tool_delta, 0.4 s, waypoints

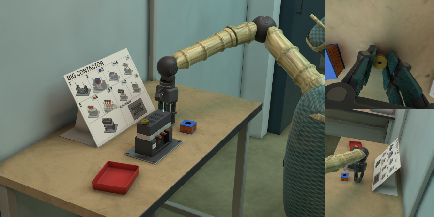R 30 911 1969, 1 100 0, -66 0 75, 23. Camera 937, 1 40 92, 100 -1 0

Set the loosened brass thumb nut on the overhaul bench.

R500500508500500500487
